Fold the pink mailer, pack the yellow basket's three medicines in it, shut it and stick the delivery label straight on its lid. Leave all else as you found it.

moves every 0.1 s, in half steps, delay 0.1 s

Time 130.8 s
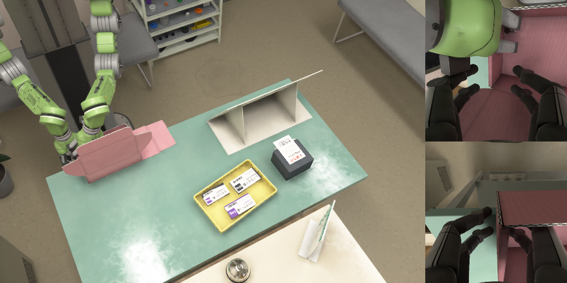C558 R378848446511598486587497549028t518480646i518525647m482525646r482483645e319793511 L396824440469593479582537544054t518534647i518464647m482464647r482534647e409795526

Rt500493500i500504500m500504500r500491501 L591488580501500503500
Ri500499500m500499500 L592494583500502509500i500501500
R499496502m500498500r500498500 L591498585500502513500
R498476504i500499500 L590502587499504520500
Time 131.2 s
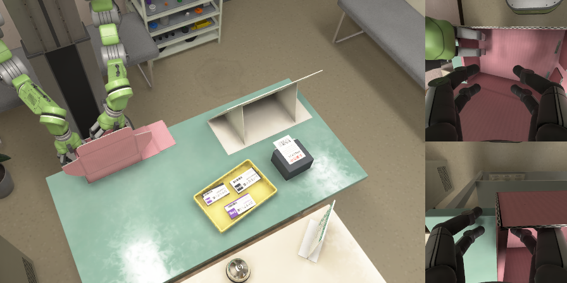C558 R378848446511598486587497549044t518471647i518531647m482531647r482471647e319793511 L414821457465591478580541543053t518534647i518466647m482466647r482534647e413795539

R500456504r500499500 L590504587499504524500
R499446506 L590504587499506524500
R500444504500498500500 L589506586499506524500
R504448502499498502500 L582510580498506526500
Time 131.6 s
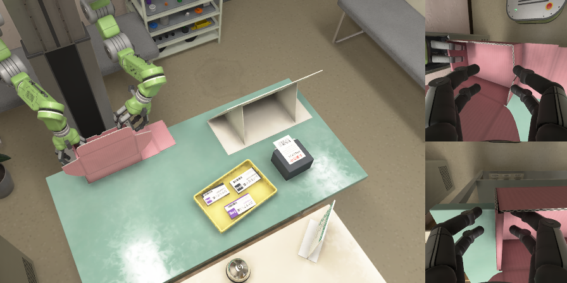C558 R378839446512598486587497549043t518471647i518530647m482531647r482470647e319790511 L433821474450584478574555540052t518534647i518466647m482466647r482534647e417788545

R507450499 L577516573498504526500
R518454496496500500500 L575528568497506528500
R529456492493502501500 L577540564496508529500
R543466495491502500500 L573552560495508531500
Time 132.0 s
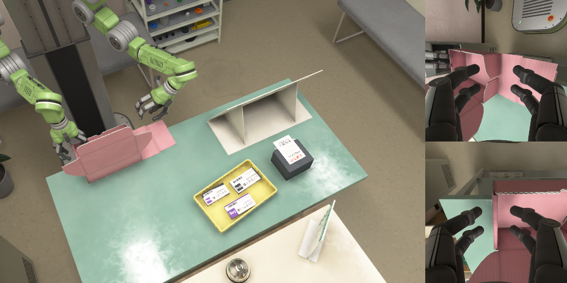C558 R381828446511598484587498550043t518471647i518530647m482530647r482470647e322786508 L449826489433571479562569536052t518534647i518466647m482466647r482534647e429774543

R561482504491500500500 L562558550494504529500
R559496512492500498500 L537544533495502518500
R531500509 L513520514
R504500505499500497500 L498502504
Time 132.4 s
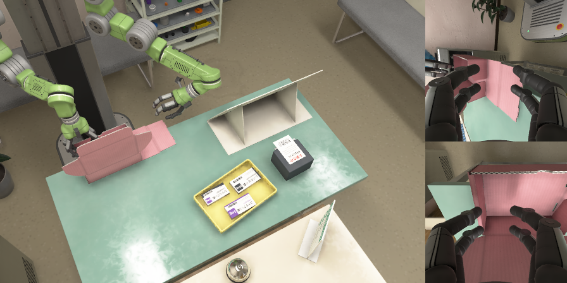C558 R393825446511597478587501549043t518471647i518530647m482530647r482470647e327786506 L460835497421557479550581531052t518534647i518466647m482466647r482534647e443772541

hold
hold
hold
hold
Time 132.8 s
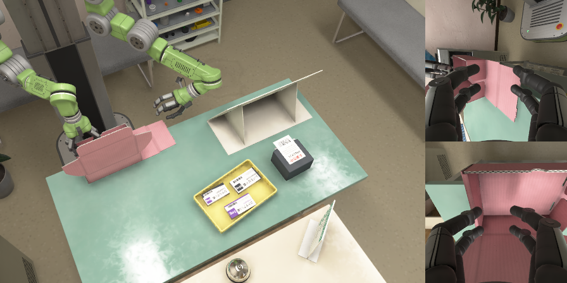C558 R392825446512597478587500549043t518471647i518530647m482530647r482470647e326786506 L459835497422558479551580531052t518534647i518466647m482466647r482534647e442772541

R501500498 L502502501
hold
R497500501
hold
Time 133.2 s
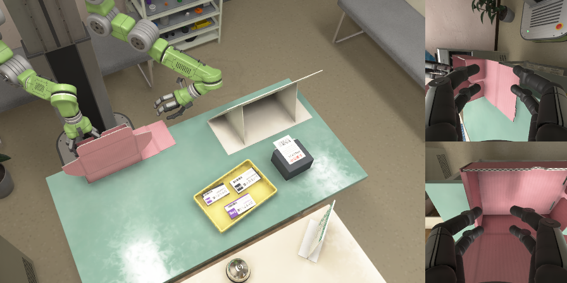C558 R393825446512597478587500549043t518471647i518530647m482530647r482470647e327786505 L460835497421558479551580531052t518534647i518466647m482466647r482534647e443772541

hold
R519512503498502499500 L495510502498498495500
R539528502496502498500 L491522500497496487500
R539550502496502498500 L488528501497494485500
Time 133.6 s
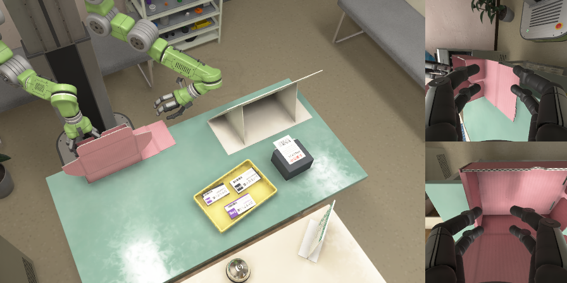C558 R395827446512597477588501548043t518471647i518530647m482530647r482470647e329787504 L459837497423560478553579531052t518534647i518466647m482466647r482534647e439775542

R529562501 L488528501494494486500e465532516
R515572501e505516498 L490530502495496488500e473524513
R507572499499500497500 L491530500498496490500
R501558498 L492530498
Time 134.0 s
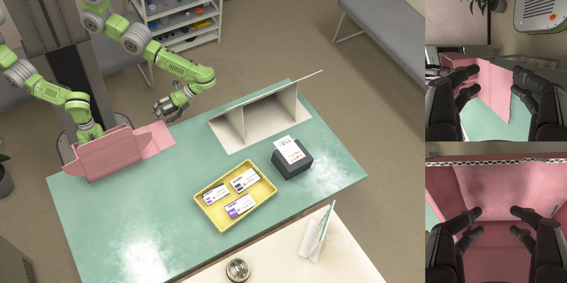C558 R401840446512596476588501548043t518471647i518530647m482530647r482470647e330790504 L458843497430566473559575531052t518534647i518466647m482466647r482534647e433781545

R499544497 L490532497500498496500
R499534497 L484522492499500497500
R499530497 L474512489500502500500
R496528500 L471504487499504502500
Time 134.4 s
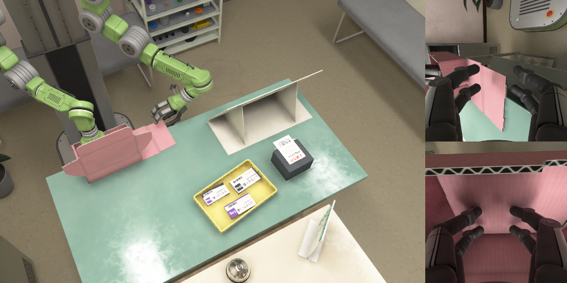C558 R402848445513596476588500548043t518470646i518529646m482530647r482470647e330792504 L455849496432568473560573531052t518534647i518466647m482466647r482534647e431785545

L472498485499504502500
Re496516503 L484478487
Ri500501502 L495458493502502501500
Rt500502500i500498501m500496499r500504499 L497446496502504501500
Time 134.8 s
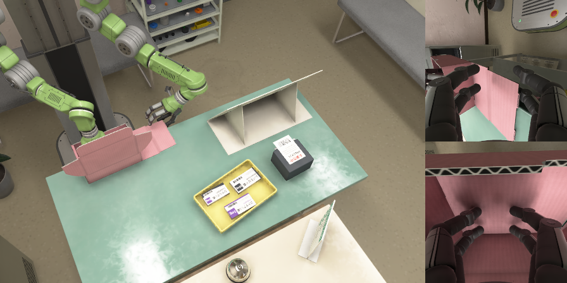C558 R402848445513596476588500548043t518470646i518529645m482530647r482470647e331793503 L451846494431567474561574530052t518534647i518466647m482466647r482534647e428783545

Rt500505499i500492499m500490498r500510498 L496444495502504501500
Rt500508499i500489498m500487497r500513497 L488442489503504499500
Rr500509498 L479442485505506498500
R496526500t500507500i500492500m500497500r500502500 L472446479509506496500r500498500e481468497
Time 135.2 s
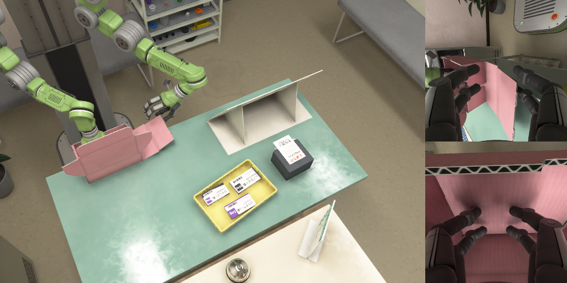C558 R402848445512596476588501548038t518471645i518525644m482520644r482480644e331793503 L449835493431568477562573529052t518534647i518466647m482466647r482536647e427775545

Rt500504500i500500501m500503501r500497501 L465450476512506495500e477480497
Rt500502501i500503502m500506502r500494502 L458458472513506493500e477490497
Rt500501501i500505502m500506501r500494501 L453470469512506495500r500496499e478498495
Ri500506502m500505501r500495501e491506504 L450486470505502503500e483512498
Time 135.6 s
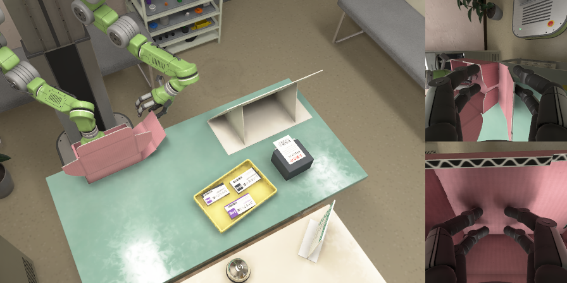C558 R402848445512596475588502548032t518472645i518520644m482522645r482478645e331793503 L441825489434573485567567533052t518534647i518466647m482466647r482536647e422773544

Rt500500501r500496500 L452498471500500509500r500496499
Ri500507503m500503501 L464514477494498515500
Rr500498500 L479526485494498521500r500497500
Rt500499502 L495536493492496525500
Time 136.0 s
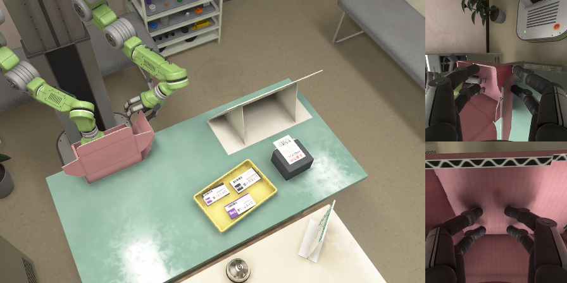C558 R402848445512596475588501548032t518472645i518521644m482526646r482473646e331793503 L432825484429569485562571532052t518534647i518466647m482466647r482534646e421776544

Rm500502500r500499501 L504538497491496522500r500498501
Ri500508503 L505526498494498512500
hold
Rr500499500 L499502497500500500500
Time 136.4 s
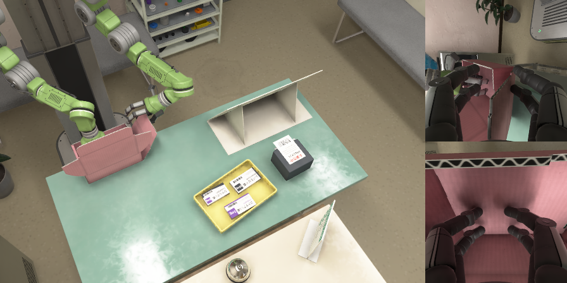C558 R402848445512596475588502548032t518472645i518520644m482528646r482472647e331792503 L432831483421558481552580530052t518534647i518466647m482466647r482533647e423780543

hold
L499498497499500502500t500503500i500497500m500498500r500502500
L500486496497498505500t500508500i500492500m500492500r500508500
L500472496495494511500r500509500
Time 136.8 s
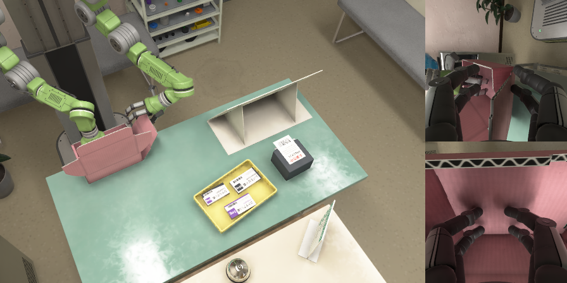C558 R402848445512596475588501548032t518472645i518520644m482528646r482471646e331792503 L432830484421558480551581529055t518535647i518465647m482465647r482535647e423779543

L497464496491492513500r500507500
L497464496488494514500m500498500r500503500
L494468495487494516500
L488474492487492516500r500497499
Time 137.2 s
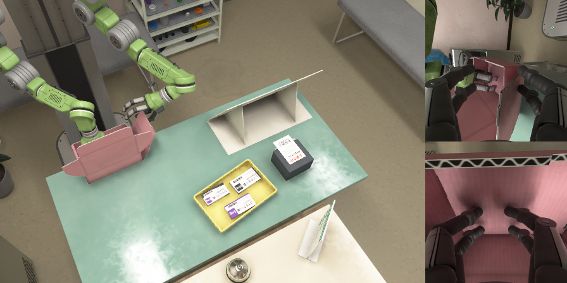C558 R402848445512596475588501548032t518472645i518520644m482528646r482471646e331792503 L431823483417549473543587526067t518542647i518458647m482458647r482547647e423775544

L481478488489494517500r500495499
L478484486489496517500r500494499
L477488484492496516500r500494500
L476494485494498517500r500494500
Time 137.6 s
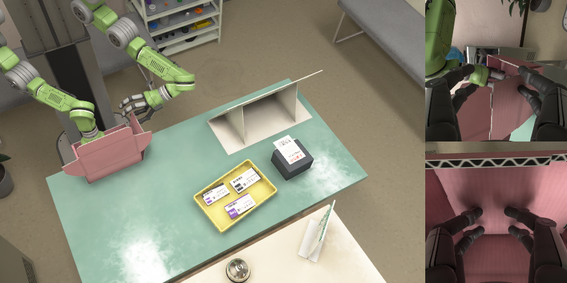C558 R402848445512596475588502548032t518472645i518520644m482528646r482471646e331792503 L428818481413536466531593520068t518542647i518458647m482458647r482545646e422776546

L475498483494500515500r500494500
L475500483494500512500
L482500486
Lr500496501
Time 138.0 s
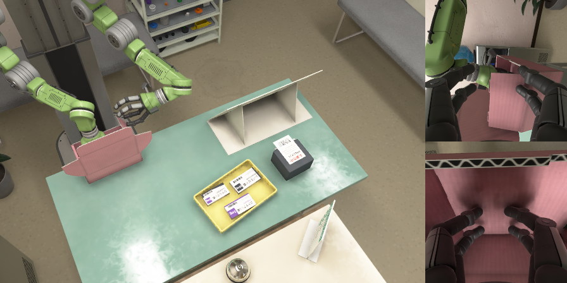C558 R402848445512596475588502548032t518472645i518520644m482528646r482471646e331792503 L423817478411527464522596516068t518542647i518458647m482458647r482542646e421777545

hold
hold
Lr500499501
hold
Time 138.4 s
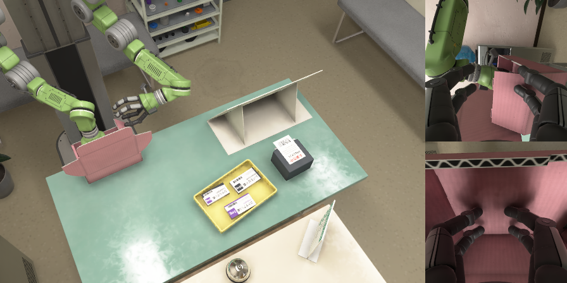C558 R402848445512596475588502548033t518472645i518520644m482528646r482471646e331792503 L422817478411527463522596516068t518542647i518458647m482458647r482540646e421777545

Lt500497500i500503500m500503500r500496501
L497506496503500499500t500491500i500509500m500509500r500491500
L497510496503500495500t500488500i500512500m500512500r500488500
L496512498505500491500t500488500i500512500m500512500r500488500
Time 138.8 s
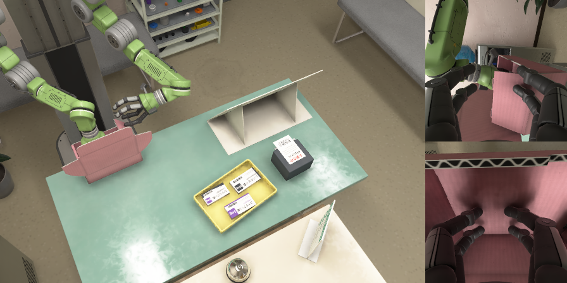C558 R402848445512596475588502548033t518472645i518520644m482528646r482471646e331792503 L422817478411528463523596517057t518536647i518463647m482463647r482534646e420778546

L496512498505502489500t500488500i500512500m500512500r500488500
L497510496505502489500t500488500i500512500m500512500r500489500
L497510496506502488500t500488500i500512500m500512500r500489501
L499510497506502488500t500489500i500512500m500512500r500490501
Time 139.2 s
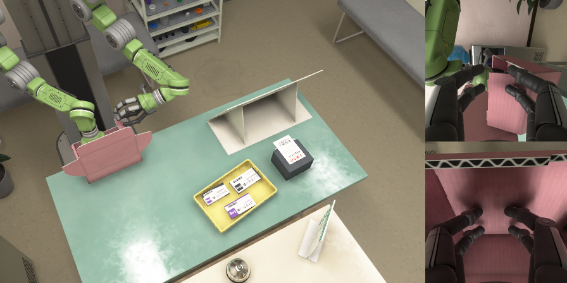C558 R402848445512596475588502548033t518472645i518521644m482528646r482471646e331792503 L422820478413535465530593520028t518521647i518477647m482477647r482521646e419778547

L499510497507502486500t500495499i500508498m500508498r500494499
L497510496506502483500t500484493i500524490m500524490r500477490
L497510496507502481500t500474486i500536479m500536479r500465479
L499510497509502482500
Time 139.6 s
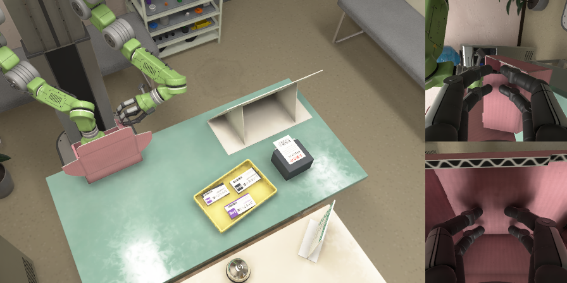C558 R402848445512596475588502548033t518472645i518521644m482528646r482471646e331792503 L422822478418546468541588524000t518507643i518495642m482494643r482506643e417778548

L501510498511502479500t500486493i500519490m500520489r500480489
L499510497512502472500t500492497i500510496m500511495r500489495
L496508495515502467500t500507503i500492504m500493504r500507504
L494504495516502463500t500508503i500490504m500491504r500509504
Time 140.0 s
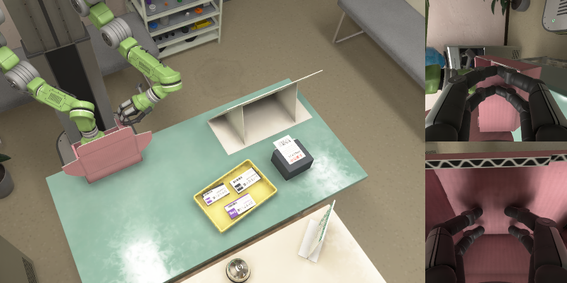C558 R402848445512596475588501548033t518472645i518521644m482528646r482471646e331792503 L422824478427562473555578529000t518506644i518495643m482494643r482505643e413778549

L493498492516502465500r500509503
L495498493510502480500i500495502m500492503r500505502
R502502496499500497500i500507502 L501502498500500500500m500494503
Lt500499500m500494503
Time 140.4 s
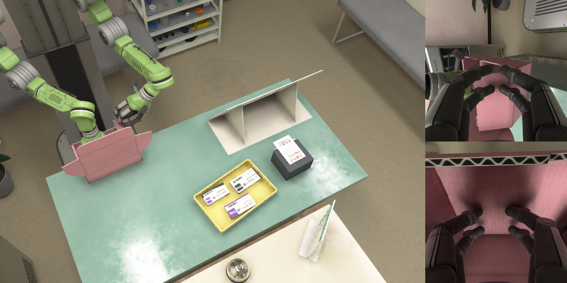C558 R402848445511596476588502548035t518472646i518522645m482528646r482471646e331792503 L423824478435573477565568533012t518514647i518486647m482490645r482514647e412778550

Li500501500m500495503r500499500
hold
Lm500495503
R499504502 L497498501500500500500i500501500r500499500
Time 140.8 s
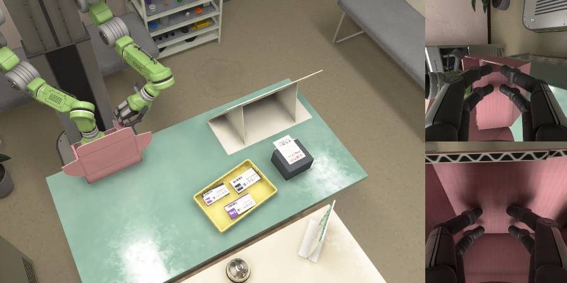C558 R402848445512596475588501547037t518471647i518524645m482528646r482471646e331792503 L423824477436573476565568533010t518513647i518487647m482489646r482513647e412778550

Lt500499500i500501500m500495503r500499500
L497500501
L497500501
Lm500496501
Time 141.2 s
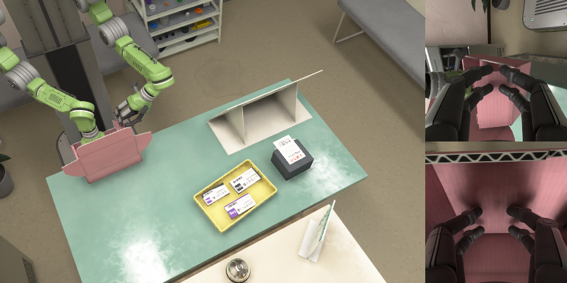C558 R402848445512596475588501547037t518471647i518524645m482528646r482471646e331792503 L423823477436573476565568533009t518512646i518488647m482488648r482513647e412778550

hold
L497500501
hold
hold
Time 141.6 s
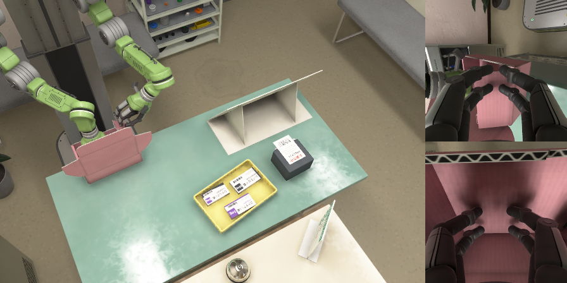C558 R402848445512596475588501547037t518471647i518524645m482528646r482471646e331792503 L423823477436573476565568533008t518512646i518488647m482488647r482512647e412778550

Lm500497500
Re499500502 Le500510500
Re499498502 Le500518500
R499508502 L498500499504500493500t500505500i500496500m500492501r500504500
R499500502 L497500501500500500500t500510500i500490500m500485501r500510500
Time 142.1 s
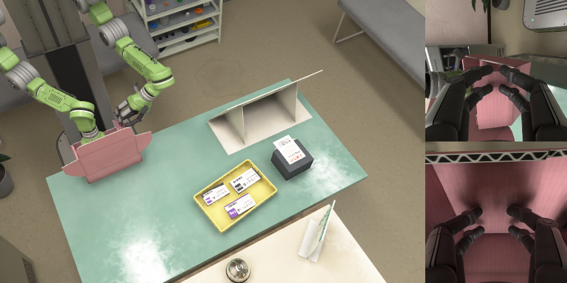C558 R402848445512596475588501547037t518471647i518524645m482528646r482471646e331792503 L423823477436573476565568533008t518512646i518488647m482487646r482513647e412780550

L497500501t500515500i500485500m500478500r500515500
R498500499 Lt500517500i500482500m500473499r500518500
Lm500476498
R499500502 Lt500507500m500481498
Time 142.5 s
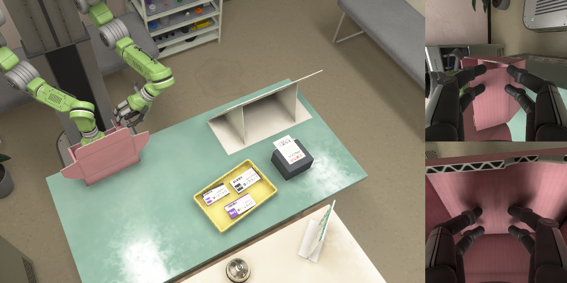C558 R402848444512596476588501547039t518471647i518526646m482528646r482471646e331792503 L423823477436573476565568533042t518529647i518472647m482466646r482529647e412780550

hold
Rt500499500i500504501m500501500r500499500 Lm500495500
R496500500t500504500i500498501m500497500r500503500 L497500501501502503500m500501501
R491498495500496500500t500505500i500496500m500495500r500505500 L501502498504510509500m500504501
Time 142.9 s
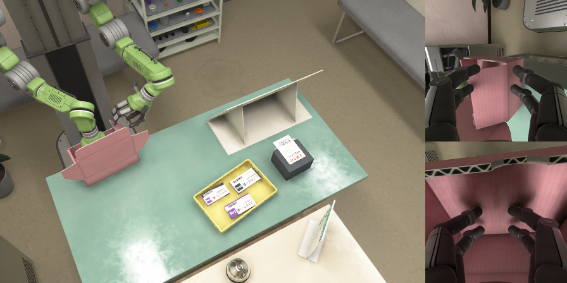C558 R402847445512596476588501547040t518471647i518527646m482529646r482471646e331792503 L423823477435573476565569533051t518534647i518467647m482453645r482534647e412780550

R484496492501494498500t500505500 L502502496505516516500m500507501
R481496488499492497500t500505500i500495500m500496500r500505500 L502504496503516520500m500508501
R481502488499492497500t500504499i500495499m500496499r500504499 L498504499501510521500m500508501
R488514494t500512496i500483495m500484495r500516495 L496506500499504520500m500507501
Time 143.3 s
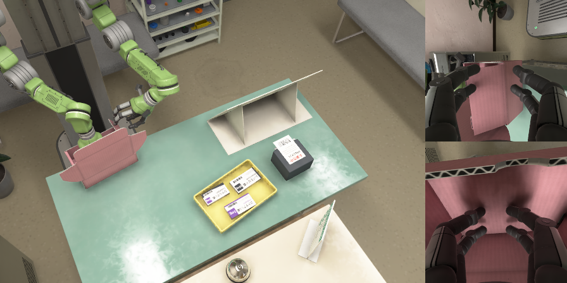C558 R399847443514596476586500552029t518478647i518522646m482523646r482477646e329792504 L423824477425565485559575529051t518534647i518467647m482460646r482534647e419777543

R495520497t500502499i500497499m500497499r500503499 L492508498495500518500m500506501
R499518502t500506499i500492498m500492498r500508498 L495510497495498513500m500505501
Rt501495503i500508503m500506503r500494503 L498514495498498508500
Rt501494503i500510503 L500518491m500502500
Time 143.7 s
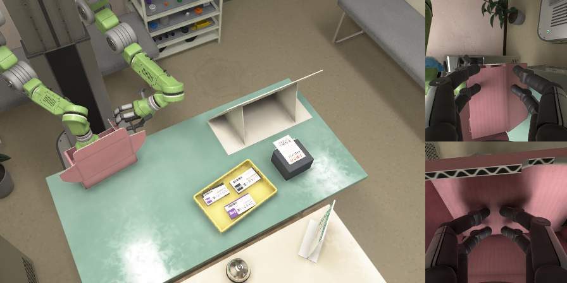C558 R398848442515596476585500553013t518484644i518513644m482515644r482485644e329793504 L422825476418555484550582526051t518534647i518467647m482467647r482534647e421778541

Rt501493503i500512503m500506502r500494502 L499522488502500496500
Rt501493504i500511504 L497518487504502484500
Rt500492503i500511503 L496512487506502474500m500500499
R496518503t500492503i500511503 L495510484508502471500
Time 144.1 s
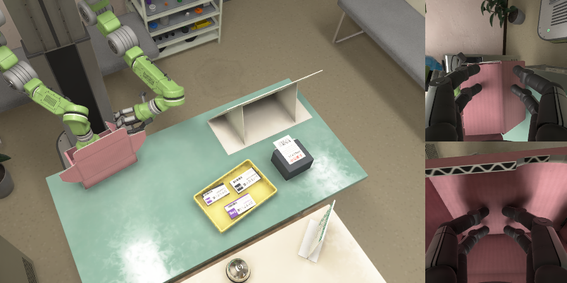C558 R399848442514596476585500553020t519482646i518518645m482521646r482479646e329792503 L422829474421560485555579527051t518534647i518467647m482467647r482534647e420780540

Rt500492503 L497512480507502472500m500500499
Rt500492503i500511503 L497512476505502473500m500500501
Rt500491503 L497512476500500473500
L496512482498500472500
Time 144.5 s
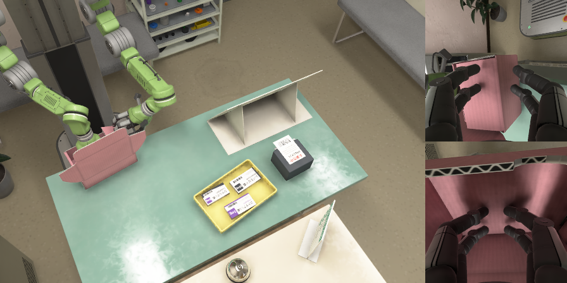C558 R399848442515596476585500553022t519481646i518520646m482521646r482479646e329792503 L422832470435575489570565529051t518534647i518467647m482466646r482534647e418783540

Rt500490503 L493514487498498470500
Ri500511503e495504504 L491516491496494469500e474528525
Rt500489503 L490518493494492468500
L492520498496490469500m500502500
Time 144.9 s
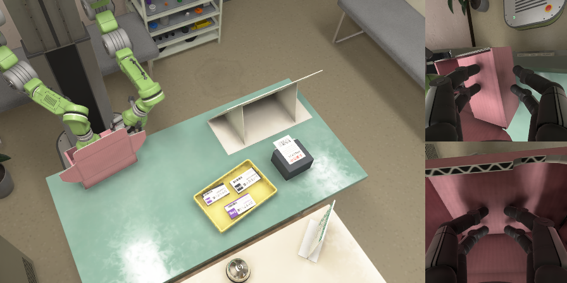C558 R399848442515596476585500553023t519481646i518520646m482521646r482479646e329792503 L421835468452587485582550529051t518534647i518467647m482465647r482534647e413788545

Rt500488504i500511504 L496522500496488469500
L496526503498488470500m500500499
Ri500512504 L498526504499488470500
Rt500488503 L501524507501486471500m500499500
